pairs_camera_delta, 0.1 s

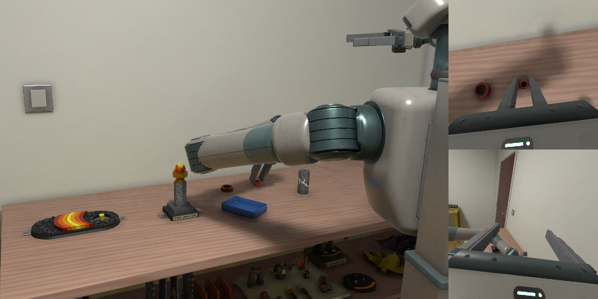R 411 -348 1397, -99 2 13, 11 -32 94, 128. L 123 109 1658, -24 70 67, 90 -9 42, 30. Base. Camera 552, 2 -97 -25

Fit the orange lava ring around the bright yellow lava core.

R: position x=+0 y=+0 z=+0 rotation rx=+0.1 ry=+0.0 rz=+0.0 | L: position x=-11 y=-32 z=-10 rotation rx=+0.1 ry=+0.0 rz=+0.0 grip=-6 | base forward=+0 left=+0 turn_left=+0.0
